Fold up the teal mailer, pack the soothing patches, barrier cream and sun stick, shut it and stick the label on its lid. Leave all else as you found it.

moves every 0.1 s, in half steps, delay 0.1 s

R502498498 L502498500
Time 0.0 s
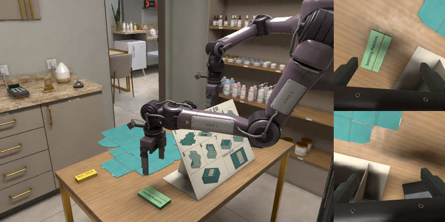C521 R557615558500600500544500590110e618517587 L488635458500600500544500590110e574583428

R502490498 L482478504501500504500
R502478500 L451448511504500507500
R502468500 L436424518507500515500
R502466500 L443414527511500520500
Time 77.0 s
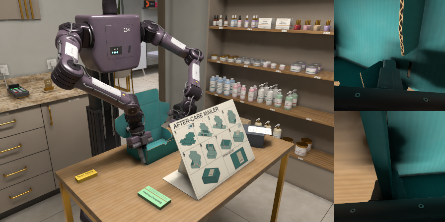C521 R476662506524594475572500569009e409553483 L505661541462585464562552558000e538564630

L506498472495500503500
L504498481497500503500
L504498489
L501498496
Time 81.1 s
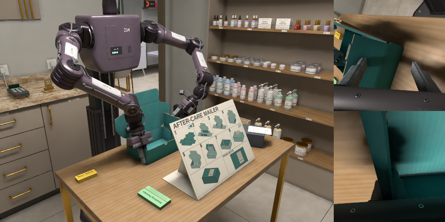C521 R476662506524594475572500569009e409553483 L508640571432566470535567566079e540550653

L455484473500494500497
L454492467
L462506468
L466518469
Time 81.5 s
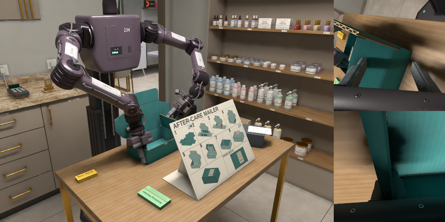C521 R476662506524594475572499569009e409553482 L501638566432566468534566567079e540551653

L471526472
L474530477
L480536482500502498509
L488542490505502495500
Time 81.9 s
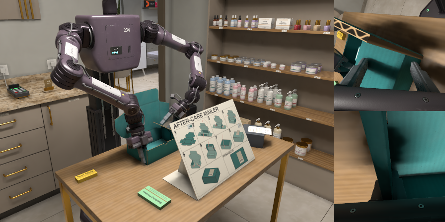C521 R476662506524594475572500569009e409553483 L495643560432566468533567567076e539557647

L493542497510504490503
R498500498500500500500 L498502498500500500500
L500500498500500500496
hold
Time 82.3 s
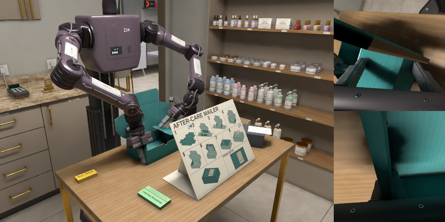C521 R476662506524594475572500569009e409553483 L494646559432567469535566566085e539559645

hold
hold
hold
hold
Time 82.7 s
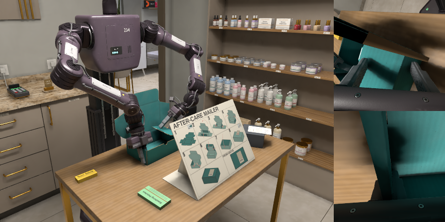C521 R476662506524594475572500569009e409553482 L494646559432567469535566566076e539558645

hold
hold
R498500500500500500510 L499486506500498500500
R498500500500500500509 L505474511
L507472515
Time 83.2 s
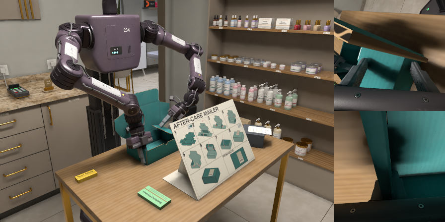C521 R476662506524594475572500569009e409553482 L495643560433567468534566567076e539557647

L509476514
L506486509
hold
hold
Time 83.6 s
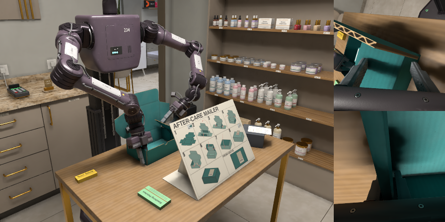C521 R476662506524594475572500569018e409553482 L497640562433567468534566567076e539554649

hold
hold
R498500500498500498495 L493508489
L489518478500502500500
L487524480
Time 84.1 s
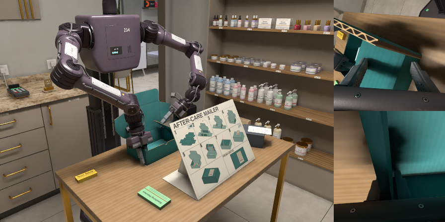C521 R476661506524594475572500569018e409553482 L496641561432566468534567566076e539555648

L489526486
L490526492
L492522494
L493516495
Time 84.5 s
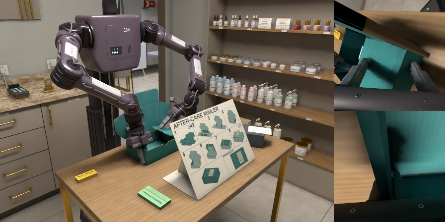C521 R476661506524594475572500569013e409553482 L495647558432567469535566566076e539559644

hold
hold
hold
hold
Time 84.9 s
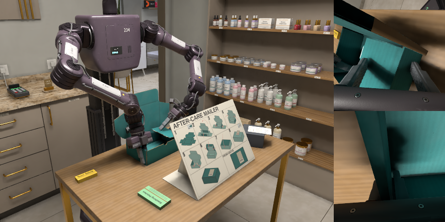C521 R475661506524594475572500569013e409553482 L495648558432567469535566567076e539560643

L496508501503502497508
L498518502506504492503
L498520502511506487500
L498516500513506487500
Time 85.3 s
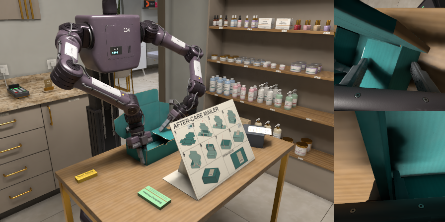C521 R475661505524594475572500569013e409553482 L495651558435570473539562568083e539560641

L500508498508504490500
hold
R500500502 L498500502502500500500
hold
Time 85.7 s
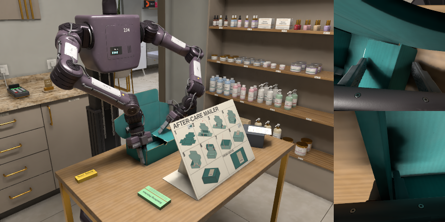C521 R475662505524594475572500569013e409553482 L495652558438575478544557570080e539561637

L498500500
hold
hold
L500508500508504490491
L502516500516508482480
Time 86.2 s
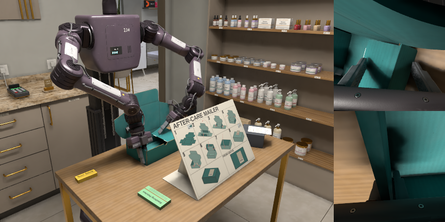C521 R476661506524594475572500569013e409553482 L495653558438576479544555571080e539561636

L504520499520510479500
L506520501522512479471
L507520505522512479500
L506516501520510479490
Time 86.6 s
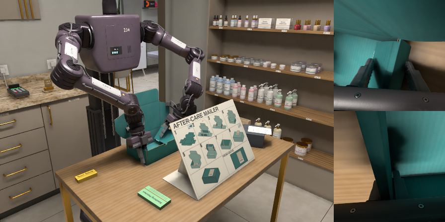C521 R476661506524594475572500569013e409553482 L496657558450587496557536573048e539562624

L507516505521510477489
L507512503521512477485
L507510505518510482500
L509510504513506485490
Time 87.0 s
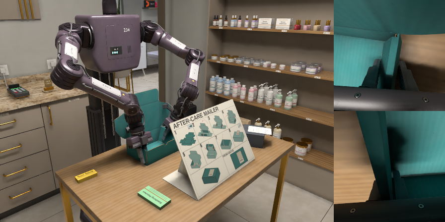C521 R476661506524594475572500569013e409553482 L498659559463592512567517572029e538562614

R498500502500500500500 L512510508513506485490e492488455
L515512511514506482490e493482450
R502500500 L513512513511504487500e494490466
L512514516
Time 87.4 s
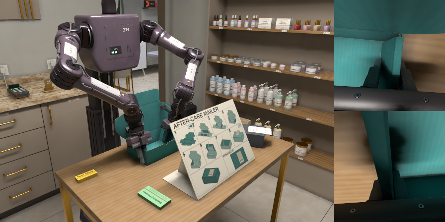C521 R475662506523594475572500569013e409553483 L499659559473594522572504569028e536559605

L509514514505498495490
L509514514505498495490
L509514514505498495490
hold
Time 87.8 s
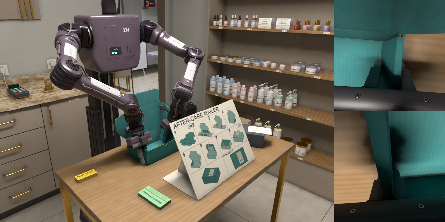C521 R475662506524594475572500569013e409553483 L500659559475594523573503569026e537558604

hold
hold
L502506510500496500500
L499498506495492507500
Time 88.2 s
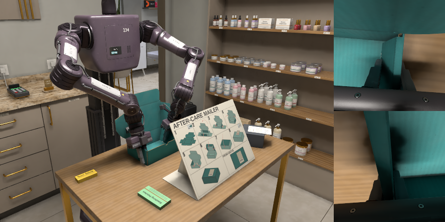C521 R475662506524594475572500569013e409553483 L500659559475594523573503569025e537558606

L499496504489490513490
L501494504485490514490
L499494504490494508490
L497498503498498502491
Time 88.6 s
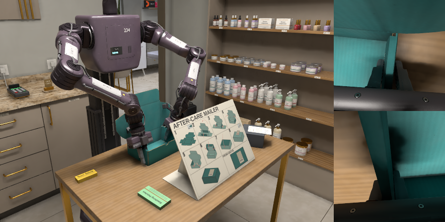C521 R476661505523594475572500569013e409553482 L500658560466593514568514572019e539558613

L498498500507502494491
L500498500512504489500
L501500504515506486500
L501500504515506484500e488490447
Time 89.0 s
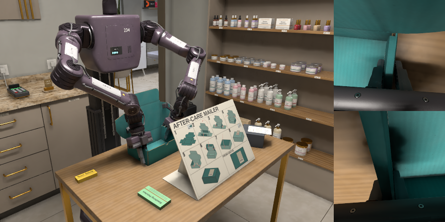C521 R476661506524594475572500569013e409553482 L500658560469594517570510571018e539558610

L501500504510504490500
hold
hold
L499500504502500498490
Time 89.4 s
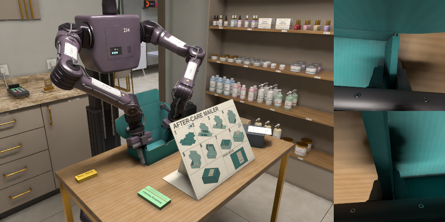C521 R476661505524594475572500569013e409553482 L500658560476594524572501569016e537557604

L499500504502500498510
L498500502502500498505
hold
L498502502
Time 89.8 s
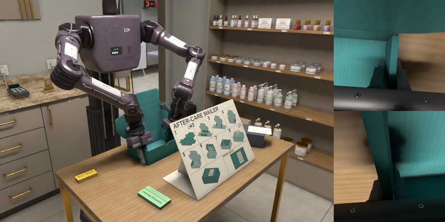C521 R476661506524594475572500569013e409553482 L500658560476594524572501569015e537557604

hold
hold
L498500500500500500503
L498506500
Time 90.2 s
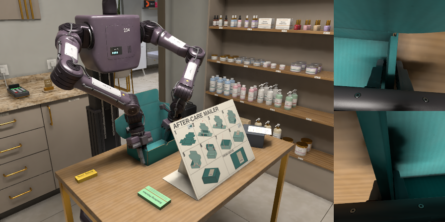C521 R476662505523594475572500569013e409553482 L500659560477594524572500569020e537557604

L498510500
L498510500
L498508500
hold
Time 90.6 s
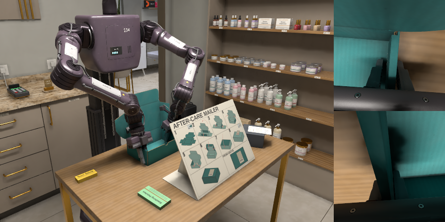C521 R476662505523594475572500569013e409553482 L500661560476594525572500569023e536558603

hold
L498498502500500500477
hold
hold
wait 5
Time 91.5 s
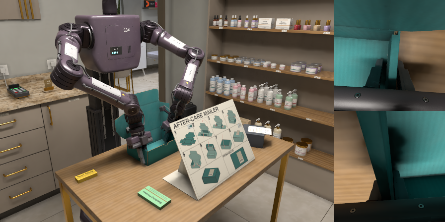C521 R476662505523594475572500569013e409553482 L500661560476594525572500569023e536558603

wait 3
L500498502
hold
L501498504
L501498504
hold
hold
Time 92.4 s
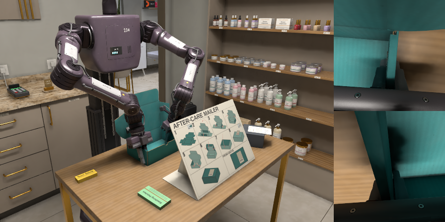C521 R476662505523594475573500569013e409553482 L500661560476594525572500569009e536558603

R498496502497500497495 L502498502505500505506
R497496505 L502500500510500510500e489494468
R495504505497498497500 L498506500513500511500
R498510502 L498512500513498513500e480502457
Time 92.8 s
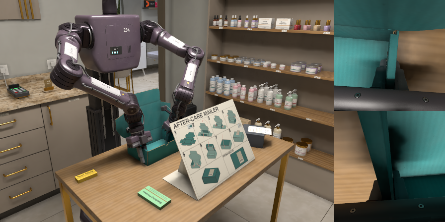C521 R475661506525593474572500569013e409553482 L501661560473592528573500569009e535557600

R500514500 L498516500510498510500e481502463
R502520500 L502522500e486506474
R502524502 L502526498e487508480
R502526502498498500507 L502526500503498505510e488508482
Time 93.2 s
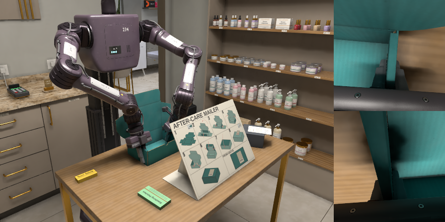C521 R475661506525593474573500569010e409553483 L501662561471591531573500569010e534556596

L500524500506498507507e486510483
R502524500
hold
hold
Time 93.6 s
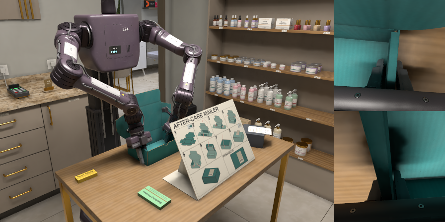C521 R475662506523594475572500569017e409554483 L501662560472591529572501569020e534555596

hold
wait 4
R503518495
R503508495 L501510504
R503496495492500494513 L501498504510500508513
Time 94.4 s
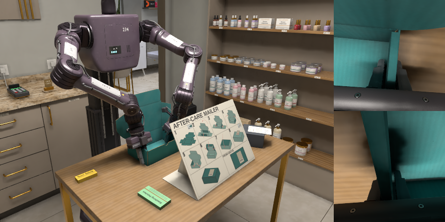C521 R475662507523594476572500569017e409554483 L501662560472592529572501569017e535555597

R503490495 L501492504
R502486498 L497490507e496490482
L495490507
hold
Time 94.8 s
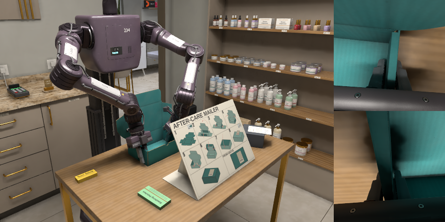C521 R475660505525593474572500569025e408553482 L502661560469590532572500569018e535554596

hold
hold
hold
hold
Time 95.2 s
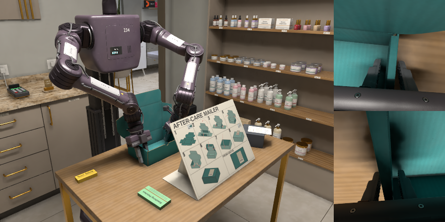C521 R475660506525593473572500569030e408553482 L501660560469589533572500569030e535553595

hold
R497452505513500503503 L508458490494498499503
R493408506526502506507 L520414481487496499506e534436525
R494396499530508506500 L530400487484492500500e541426544
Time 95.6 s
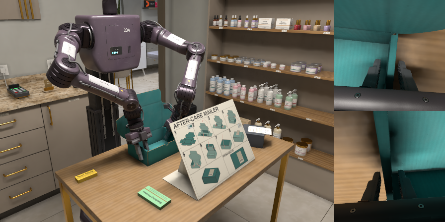C521 R475650506523596482572495569030e404548480 L504651558468591528571503570030e539546599

R494406491530520506510 L534412507486486501510e538444567
R503442477525538501500 L544444539492474500500
R509482465517554494505 L551478573500462498504
R512500460515562493500 L555496588502458498500
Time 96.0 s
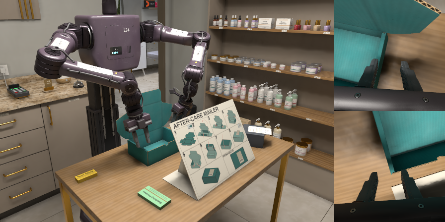C521 R475638502521598494585485551045e398542477 L511638563466593517560508580044e545538612

R511502459515562493504e488506501 L553504591502458498504
R509502459512562491500e490502500 L551506589503458497500
R507502457512562491504e490508502 L551506589503458497504
R509502457512562491500 L551504589503458497500
